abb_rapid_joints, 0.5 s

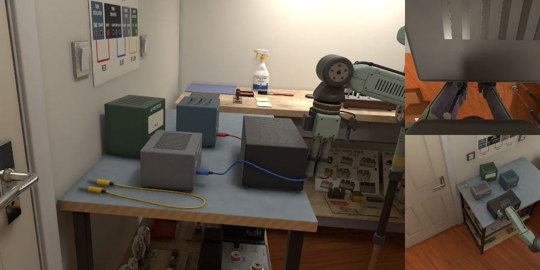R joints -65 101 78 81 -100 -101 1, 757 218 53, 4 -2 -100, -34 -94 1, 13. Torso joints 609. Base. Camera 1241 901 386, -25 -92 -31, -97 25 4
MoveAbsJ [-64.7,101.5,77.6,81.1,-100.2,-101.2,0.7], vmax, fine, tool0;
g_MoveTo 12.7;
Set_torso [609.1];
Set_base [0.0,0.0,0.0];

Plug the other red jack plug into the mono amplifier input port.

MoveAbsJ [-65.3,101.1,77.1,81.9,-99.9,-100.1,0.3], vmax, fine, tool0;
g_MoveTo 24.9;
Set_base [0.2,0.0,0.0];
